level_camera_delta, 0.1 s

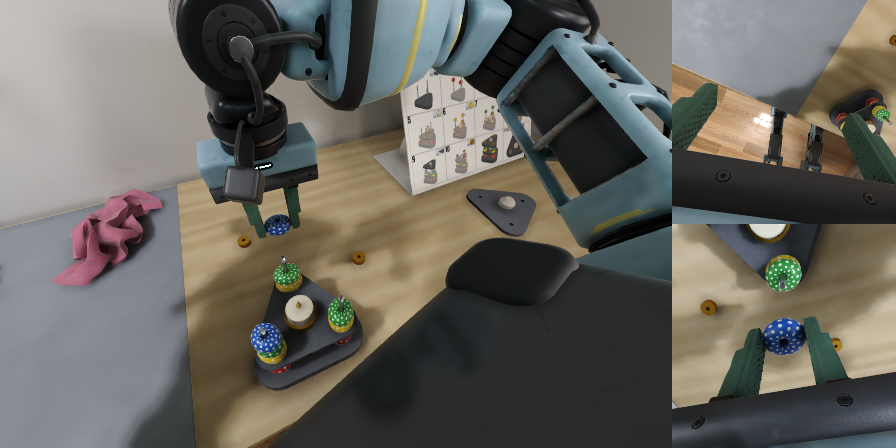R -79 256 232, 1 100 1, -93 1 -37, 35. L -375 44 101, 0 100 0, 79 0 62, 110. Base. Head -38 48. Camera 431, 0 75 67, 100 0 0

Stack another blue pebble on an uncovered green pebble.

R494503498499496500490 L501500500 B500500500
